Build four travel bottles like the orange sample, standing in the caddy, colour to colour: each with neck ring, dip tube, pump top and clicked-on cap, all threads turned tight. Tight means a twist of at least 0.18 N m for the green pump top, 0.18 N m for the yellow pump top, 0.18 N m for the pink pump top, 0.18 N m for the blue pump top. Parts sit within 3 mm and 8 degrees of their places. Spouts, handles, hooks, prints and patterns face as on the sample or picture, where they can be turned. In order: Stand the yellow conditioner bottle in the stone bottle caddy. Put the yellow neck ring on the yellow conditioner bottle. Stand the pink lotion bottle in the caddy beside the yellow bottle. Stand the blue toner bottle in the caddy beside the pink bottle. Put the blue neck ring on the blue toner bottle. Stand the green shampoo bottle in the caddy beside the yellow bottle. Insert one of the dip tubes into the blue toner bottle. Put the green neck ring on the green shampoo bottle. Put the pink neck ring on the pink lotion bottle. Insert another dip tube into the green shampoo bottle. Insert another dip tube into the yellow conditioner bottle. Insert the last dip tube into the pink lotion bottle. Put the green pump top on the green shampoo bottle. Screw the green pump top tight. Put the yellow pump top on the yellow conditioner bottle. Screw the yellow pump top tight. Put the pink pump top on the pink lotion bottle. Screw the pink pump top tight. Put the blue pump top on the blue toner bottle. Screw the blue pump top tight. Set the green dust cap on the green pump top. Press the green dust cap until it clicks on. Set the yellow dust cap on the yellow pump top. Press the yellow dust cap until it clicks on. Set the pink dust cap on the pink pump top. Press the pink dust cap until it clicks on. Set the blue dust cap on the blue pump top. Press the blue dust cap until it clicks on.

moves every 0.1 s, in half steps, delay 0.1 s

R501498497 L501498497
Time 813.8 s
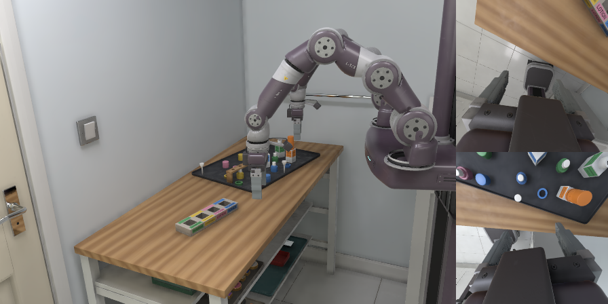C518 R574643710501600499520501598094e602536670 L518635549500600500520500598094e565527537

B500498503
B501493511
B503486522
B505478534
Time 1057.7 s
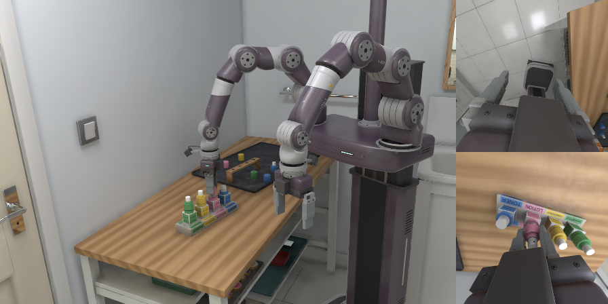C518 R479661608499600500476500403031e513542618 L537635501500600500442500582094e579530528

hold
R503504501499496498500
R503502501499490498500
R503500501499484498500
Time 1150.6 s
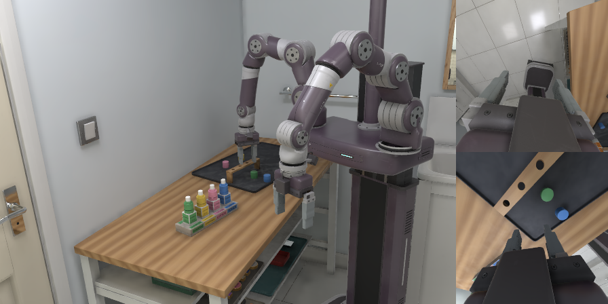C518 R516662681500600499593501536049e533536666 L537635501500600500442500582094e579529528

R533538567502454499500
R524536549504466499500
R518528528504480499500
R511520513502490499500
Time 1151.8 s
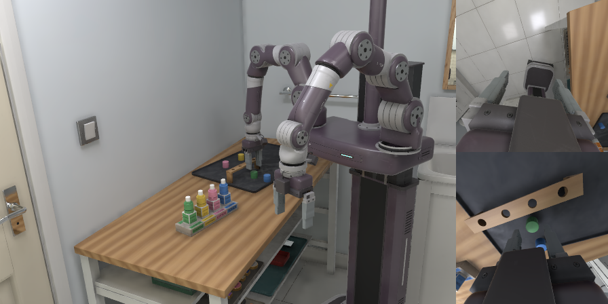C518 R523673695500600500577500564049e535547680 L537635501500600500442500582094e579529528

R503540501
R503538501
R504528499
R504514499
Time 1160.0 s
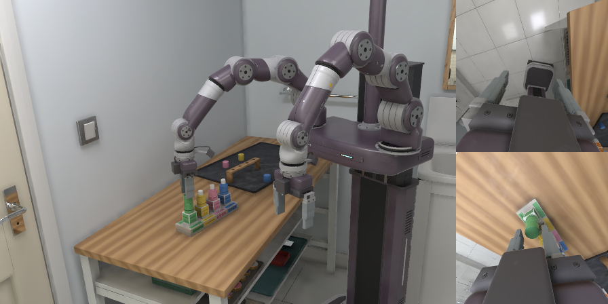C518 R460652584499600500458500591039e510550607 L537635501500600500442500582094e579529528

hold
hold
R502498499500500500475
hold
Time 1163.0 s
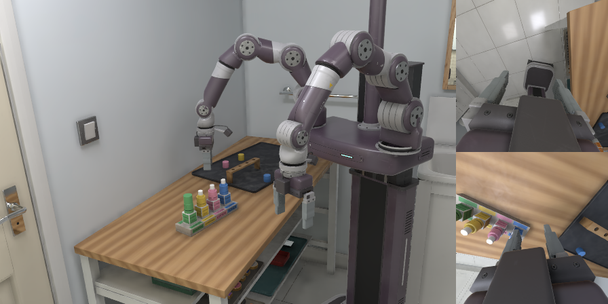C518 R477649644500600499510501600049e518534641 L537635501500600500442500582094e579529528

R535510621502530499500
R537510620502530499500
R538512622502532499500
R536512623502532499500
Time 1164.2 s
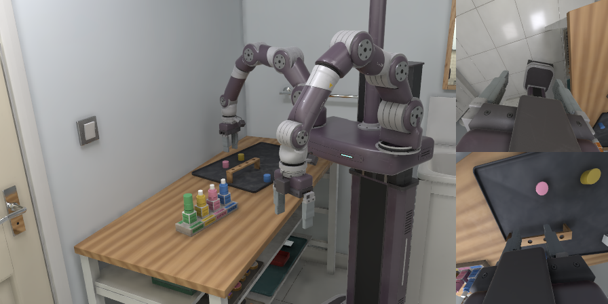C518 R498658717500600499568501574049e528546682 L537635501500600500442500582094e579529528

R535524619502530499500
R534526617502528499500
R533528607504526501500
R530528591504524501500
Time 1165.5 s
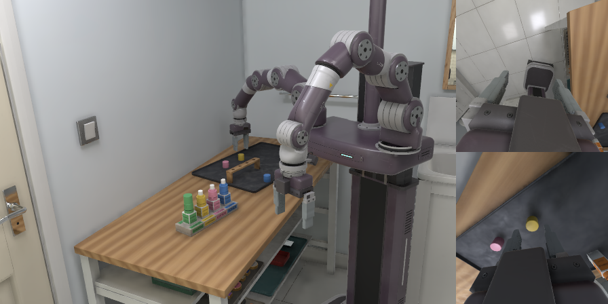C518 R510672756500600500588500547049e537575705 L537635501500600500442500582094e579529528

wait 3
R501508497
R502520499
R502534499
R501540502
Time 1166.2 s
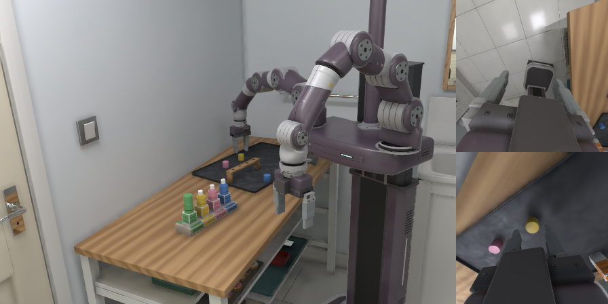C518 R510675756500600500588500547049e536577705 L537635501500600500442500582094e579529528

R502538499
R502528499
R502516499
R502506499
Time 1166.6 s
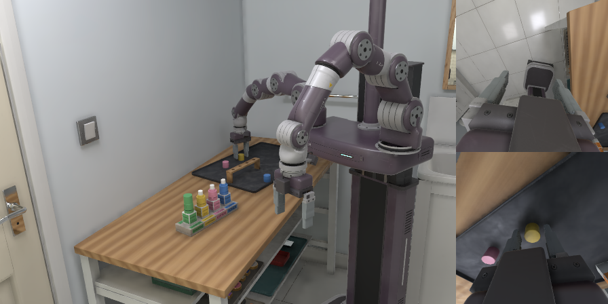C518 R510683756500600500588500547049e536585705 L537635501500600500442500582094e579529528

hold
hold
R502498499500500500477
R502500499
hold
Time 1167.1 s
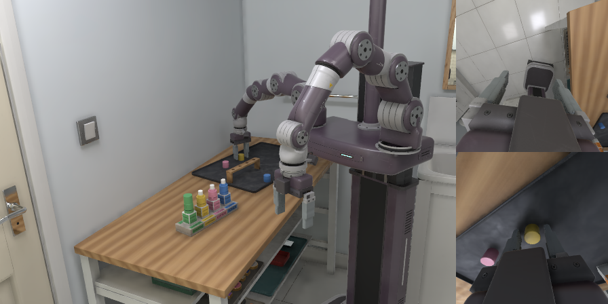C518 R510683756500600500588500547047e536586705 L537635501500600500442500582094e579529528

R502498499500500500493
hold
hold
R501484497500500500504
R500470494
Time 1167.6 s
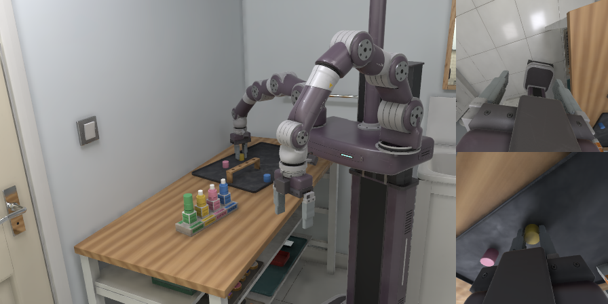C518 R510683756500600500588500547030e536586705 L537635501500600500442500582094e579529528

R494460470500494500500
R488458443500486500500
R481456416500478500500
R478456394498472501500
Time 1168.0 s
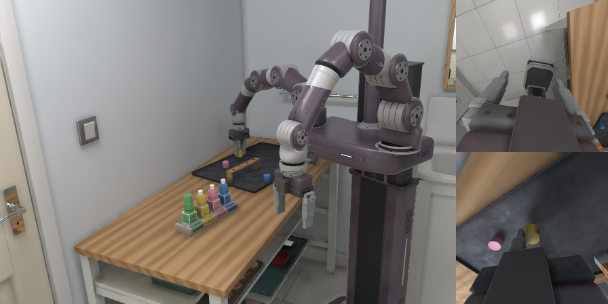C518 R507675748500600501585500553030e535575703 L537635501500600500442500582094e579529528

R475460384497470499500
R474464382497470499500
R474468382497470499500
R474468382498468501500
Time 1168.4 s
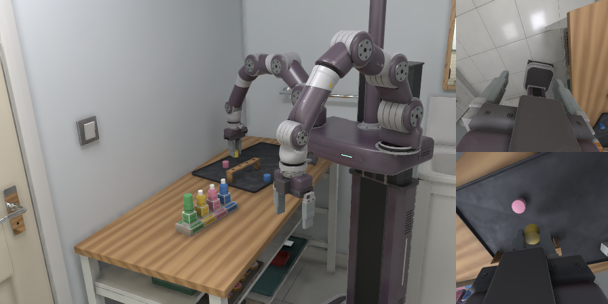C518 R502667724500600501572500570030e530557691 L537635501500600500442500582094e579529528

R473470380498468501500
R473470380497470499500
R473472380497470499500
R473474380498468501500
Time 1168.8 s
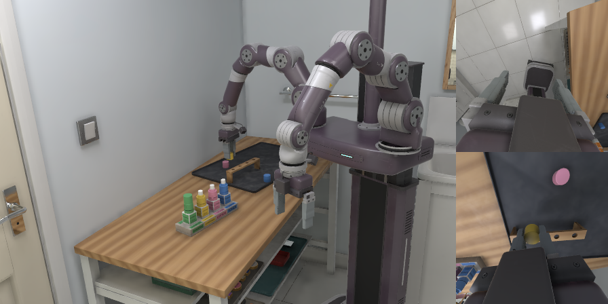C518 R495661697500600501552499585030e524544673 L537635501500600500442500582094e579529528

R473474380498468501500
R473474380498468501500
R473476380497468499500
R473476380497470499500
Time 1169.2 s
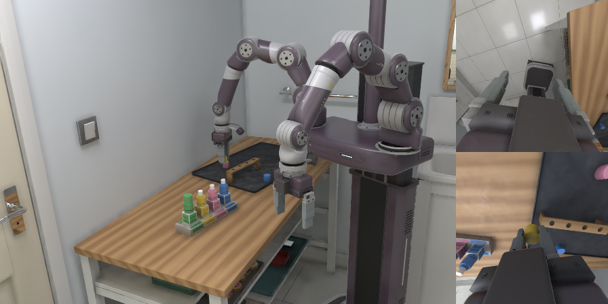C518 R489656675500600501534499594030e522538661 L537635501500600500442500582094e579529528

R473476378498470501500
R473478378496468501500
R473478378496468501500
R473480378498468501500
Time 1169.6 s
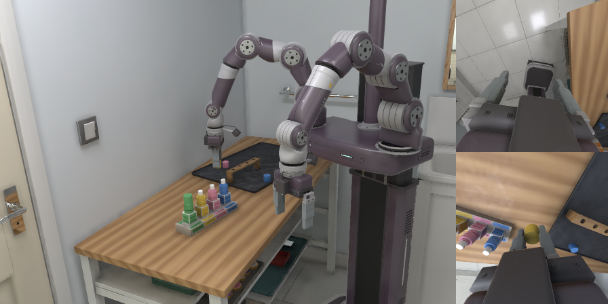C518 R483652650500600501512499599030e519535646 L537635501500600500442500582094e579529528

R473482380498468501500
R473482378498468501500
R473484378497468499500
R473486380497470499500
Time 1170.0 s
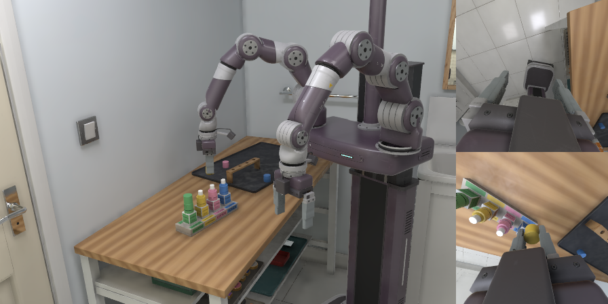C518 R477648625500600501489499599030e518534631 L537635501500600500442500582094e579529528

R477490390498472501500
R479496404498474501500
R483502423498480501500
R487504441498484501500
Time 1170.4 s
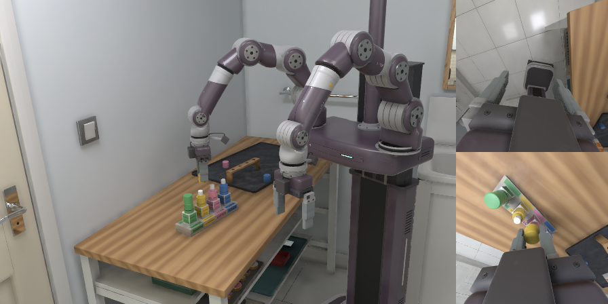C518 R472647603500600501470499595030e516537618 L537635501500600500442500582094e579529528

R492508463498490501500
R496510480
R499506492498498501500
hold
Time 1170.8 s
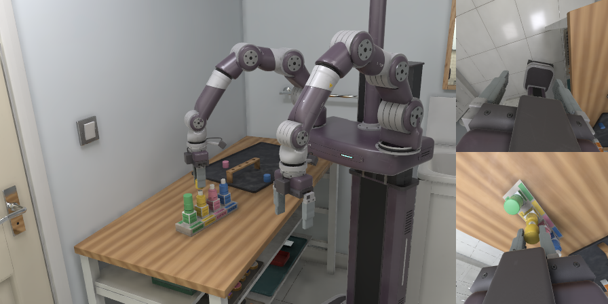C518 R470649596500600500464500593030e515540613 L537635501500600500442500582094e579529528

hold
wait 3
R503498503
hold
hold
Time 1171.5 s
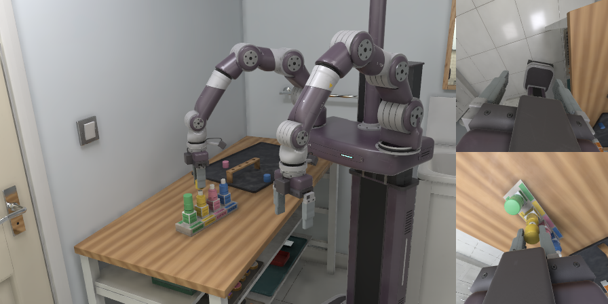C518 R470649596500600500464500593030e515540614 L537635501500600500442500582094e579529528

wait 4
R502504499
R502512499
R502520499
R503524501
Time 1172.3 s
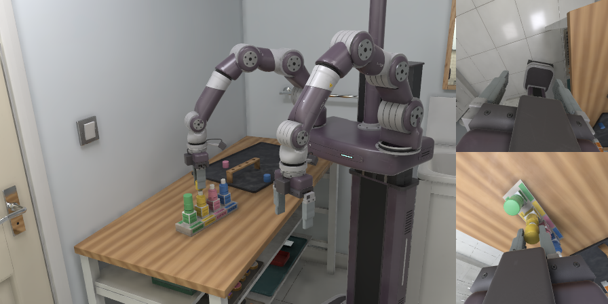C518 R470651596500600500464500593030e514541613 L537635501500600500442500582094e579529528

R503520501
R501514502
R500510500
R502510499
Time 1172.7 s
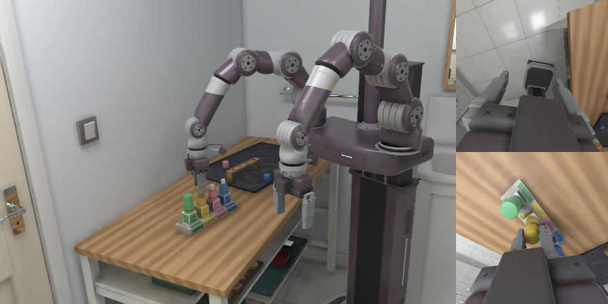C518 R470655596500600500464500593030e513544613 L537635501500600500442500582094e579529528

R503508501
R503506501
R503504501
hold
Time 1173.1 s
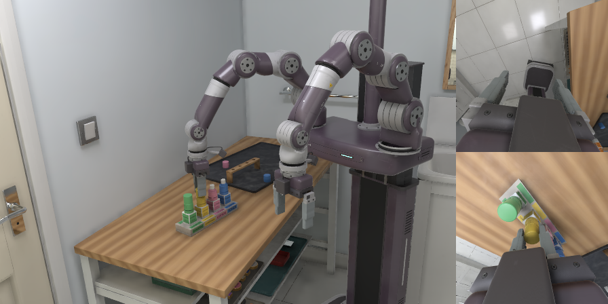C518 R470657596500600500464500593030e512546613 L537635501500600500442500582094e579529528

hold
R502502499500500500510
R502502499500500500509
hold
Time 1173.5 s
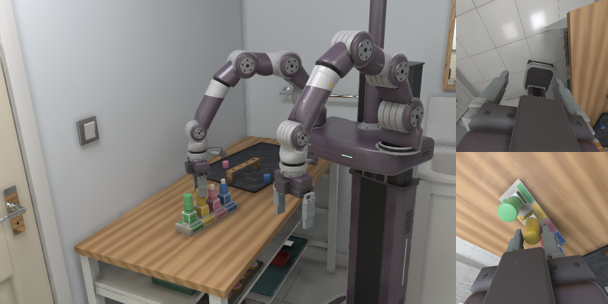C518 R470658596500600500464500593040e512546613 L537635501500600500442500582094e579529528

R503496501
hold
hold
hold
R502486499
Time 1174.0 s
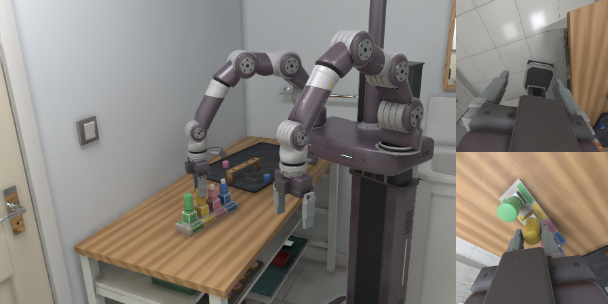C518 R470658596500600500464500593039e512546613 L537635501500600500442500582094e579529528

R503472501
R503466501
R503468501
R502480499
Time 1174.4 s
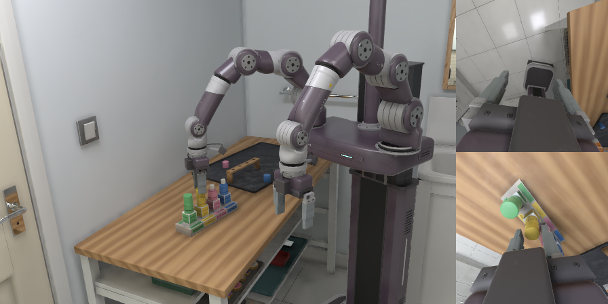C518 R470653596500600500464500593039e513543613 L537635501500600500442500582094e579529528

R502490499
hold
hold
R503498501500500500475
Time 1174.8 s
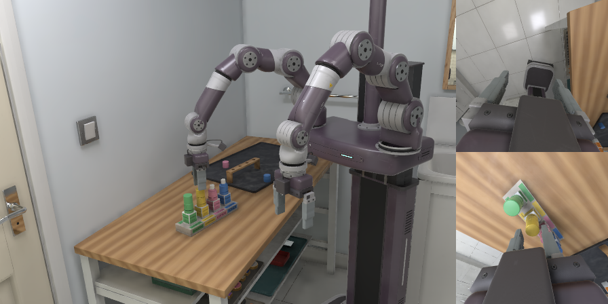C518 R470651596500600500464500593039e514541613 L537635501500600500442500582094e579529528

hold
hold
hold
R501500502
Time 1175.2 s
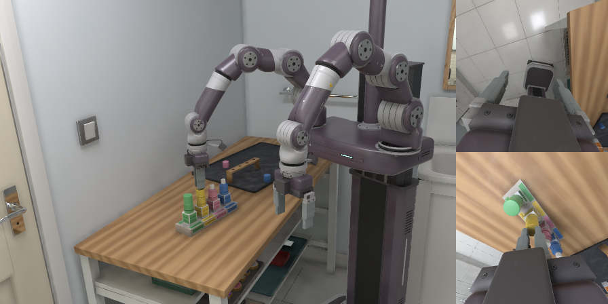C518 R470651596500600500464500593014e514541613 L537635501500600500442500582094e579529528

R501504502
R502510499
R502514499
R503516501
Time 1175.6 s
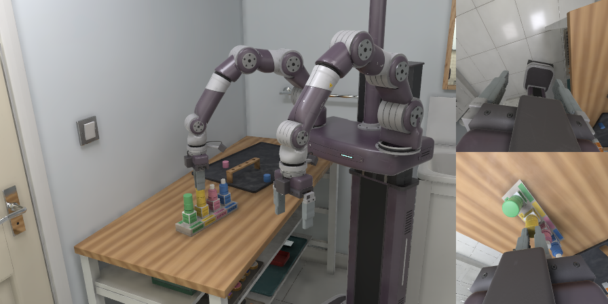C518 R470652596500600500464500593014e513543613 L537635501500600500442500582094e579529528

R503522501
R503528501
hold
hold
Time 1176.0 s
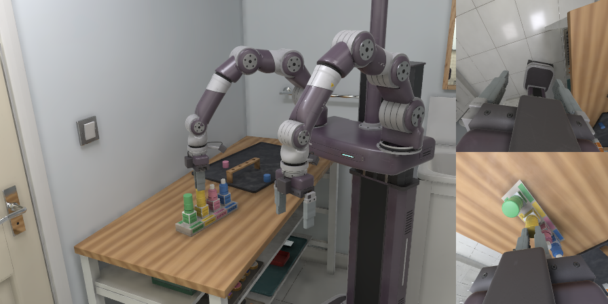C518 R470653596499600500464500593014e513543613 L538635501499600500442500582094e579529528

R503512501
R504496505
R505478522500506500500
R509462546500512500500
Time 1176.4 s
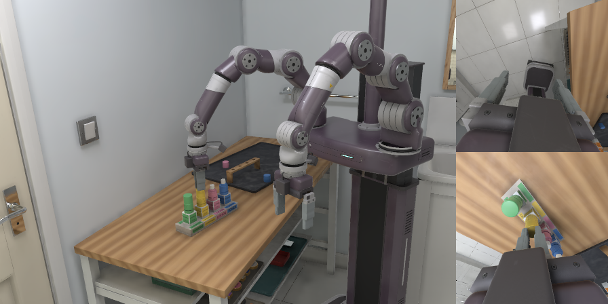C518 R470652597500600500464500593014e513543613 L537635501500600500442500582094e579530528

R516466581500520500500
R520482611500528500535
R520496624500532500500
R518502625502532499500
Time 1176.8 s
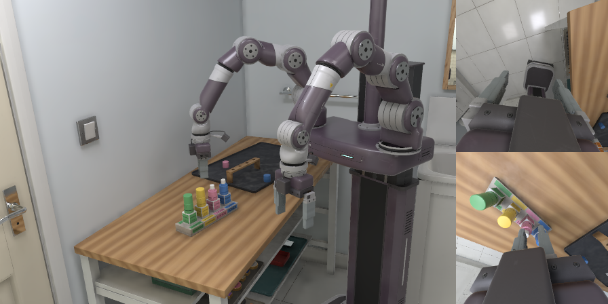C518 R473647618500600499483501599049e517535626 L538635501500600500442500582094e579529528

R518508625502532499500
R518508625502532499500
R522510625502532499500
R522512625503532501500
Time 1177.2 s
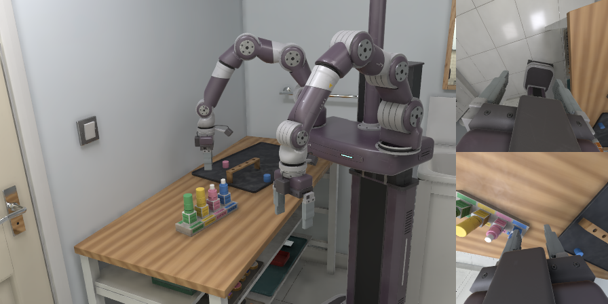C518 R477649644500600499507501600049e518534641 L537635501500600500442500582094e579529528

R520514626503532501500
R520514624502532499500
R520516624502532499500
R518518625502532499500
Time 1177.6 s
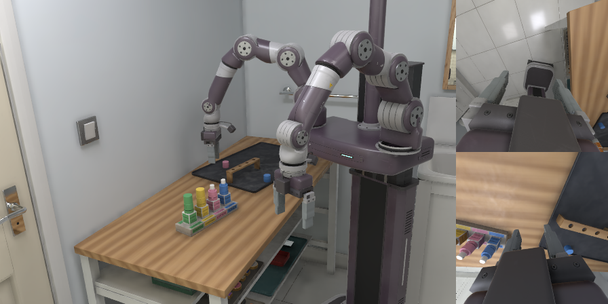C518 R481652667500600499527501596049e518536653 L537635501500600500442500582094e579529528

R520520624502532499500
R522522623502532499500
R520524624503532501500
R519526622504532501500
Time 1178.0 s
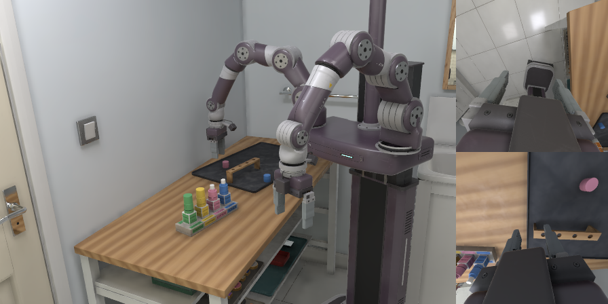C518 R484656693500600499549501587049e520542669 L537635501500600500442500582094e579529528

R519528622504530499500
R520530618502530499500
R518532608503528501500
R515534592503524501500
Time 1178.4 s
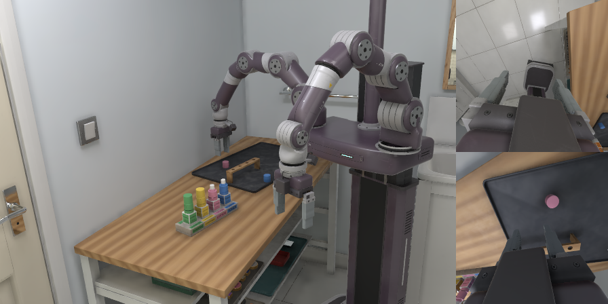C518 R488664721500600499569501573049e523556686 L537635501500600500442500582094e579529528

R512534570503518501500
R510532549503512501500
R506524530503508501500
R502516514
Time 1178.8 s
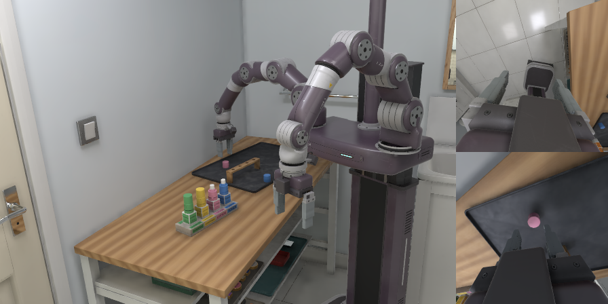C518 R490670731500600499575501566049e524565692 L537635501500600500442500582094e579529528

R501508504
hold
R502498499
hold
R502500499
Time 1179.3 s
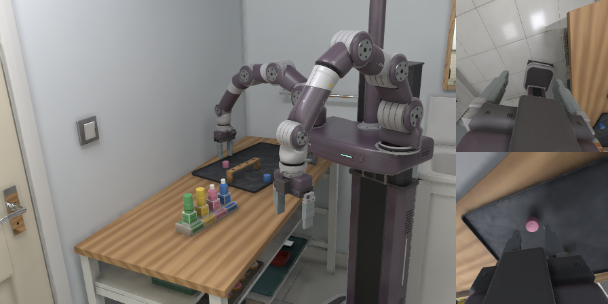C518 R490672732500600500576500565049e524567693 L537635501500600500442500582094e579529528

R502508499
R502520499
R502532499
R504540499
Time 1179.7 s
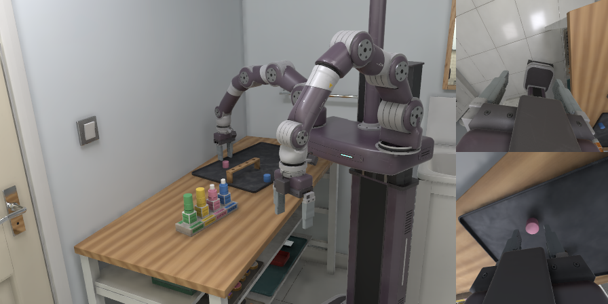C518 R490675732500600500576500565049e524569693 L537635501500600500442500582094e579529528

R504536499
R503528501
R503514501
R502506499
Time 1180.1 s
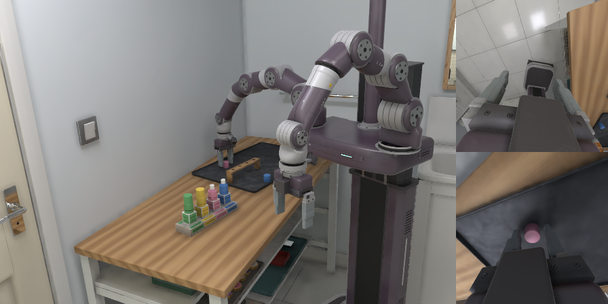C518 R490683732500600500576500565049e523576694 L537635501500600500442500582094e579529528

hold
hold
R502498499500500500477
hold
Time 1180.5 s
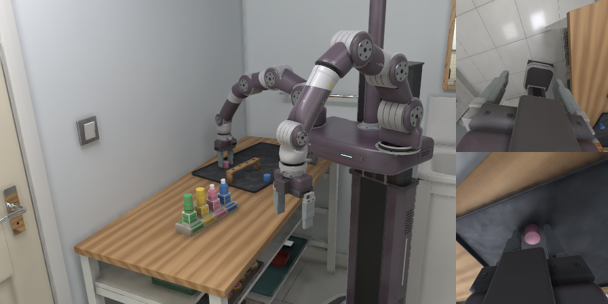C518 R490683733500600500576500565038e523577694 L537635501500600500442500582094e579529528

hold
R502498499500500500493
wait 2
R504484499500500500504
R502468493500498500500
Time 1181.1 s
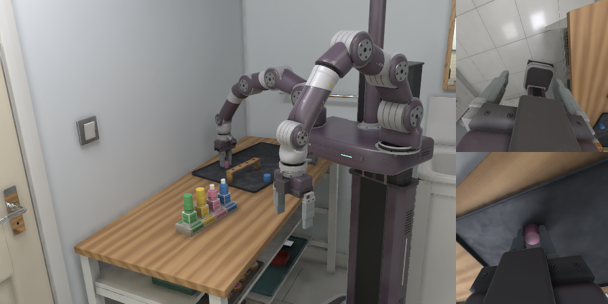C518 R490683732500600500576500565030e523576694 L537635501500600500442500582094e579529528

R500456473500494500500
R499454446500486500500
R496450417500478500500
R495450394499472498500
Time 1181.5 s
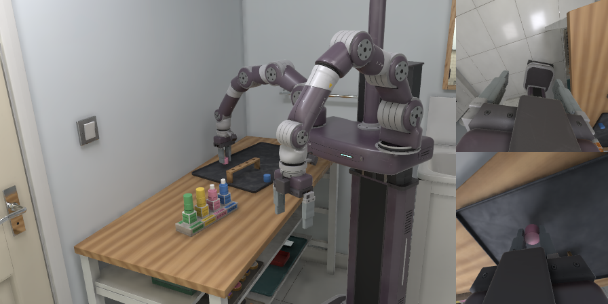C518 R490676727500600501573500569030e522567691 L537635501500600500442500582094e579529528

R494452384497470499500
R492456380497468499500
R492460380497468499500
R494462380498468501500
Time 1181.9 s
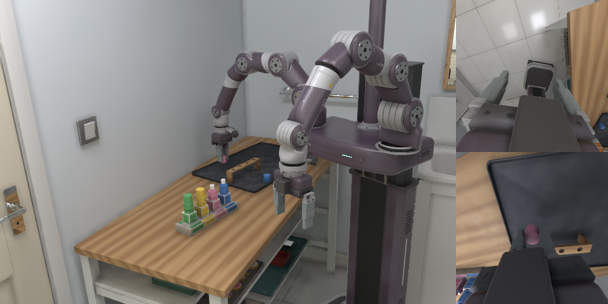C518 R487665701500600501554499584030e520549674 L537635501500600500442500582094e579529528

R494464380498468501500
R494466378497468499500
R492468379497468499500
R492468379497468499500
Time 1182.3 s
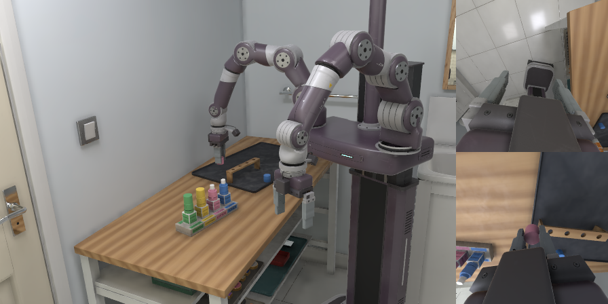C518 R485658675500600501533499594030e519539658 L537635501500600500442500582094e579529528

R494468378498468501500
R493470376498466501500
R493474376497466499500
R493476376497468499500
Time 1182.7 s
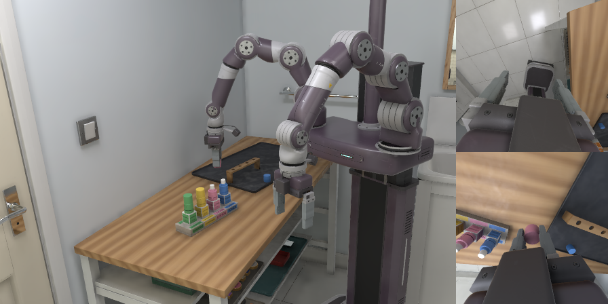C518 R483652653499600501513499599030e519534646 L537635501500600500442500582094e579529528

R493476376498468501500
R492478379498468501500
R492484387497470499500
R495492401497474499500
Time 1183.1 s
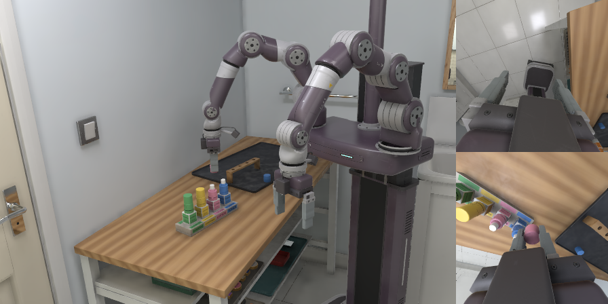C518 R481648628499600502489498599030e520532631 L537635501500600500442500582094e579529528

R495498420496478501500
R497504440496484501500
R498508463498490501500
R500510481500494500500
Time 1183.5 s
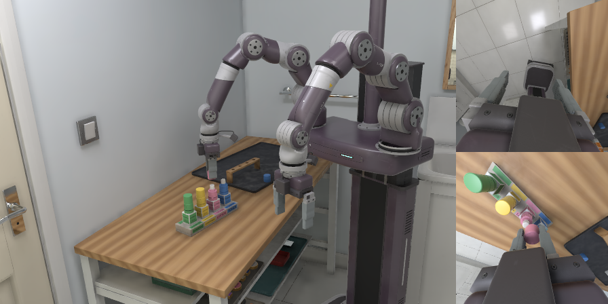C518 R480647610500600500473500596030e520533621 L537635501500600500442500582094e579529528

R500506494
R502502499
hold
hold
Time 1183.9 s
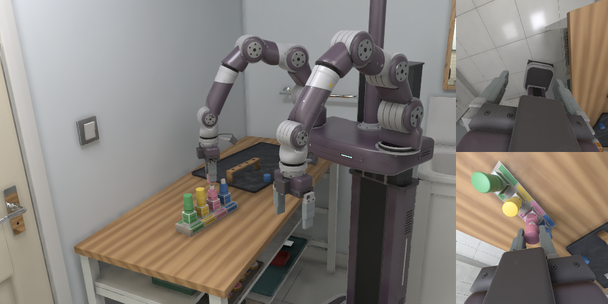C518 R480649608500600500471500596030e519534620 L537635501500600500442500582094e579529528

R502498499
hold
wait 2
R503504501
R504512501
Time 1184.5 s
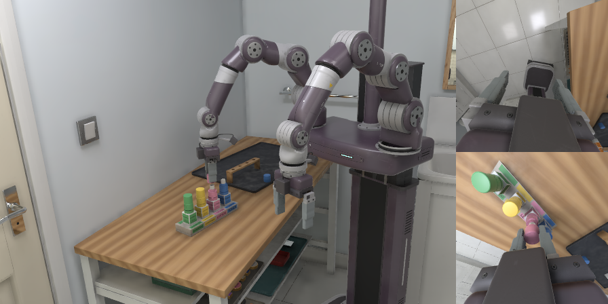C518 R480649608500600500471500596030e519535620 L537635501500600500442500582094e579529528

R504520499
R502524499
R502520499
R503514501
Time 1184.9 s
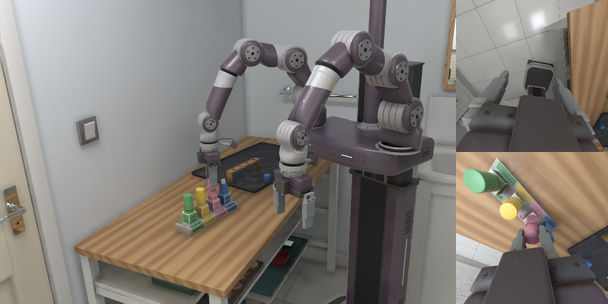C518 R480654608500600501471500596030e517537619 L537635501500600500442500582094e579529528

R503510501
R502510499
R502508499
R502508499
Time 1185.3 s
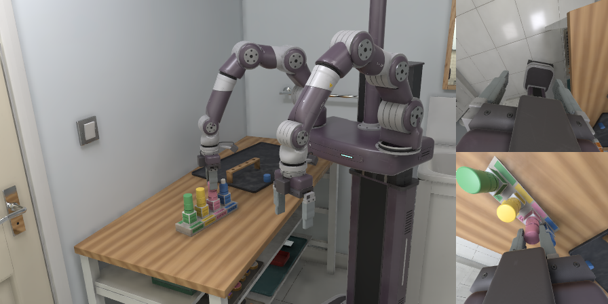C518 R480657608500600500471500596030e516539619 L537635501500600500442500582094e579529528

hold
R503500501
hold
hold
R503500501499500498510
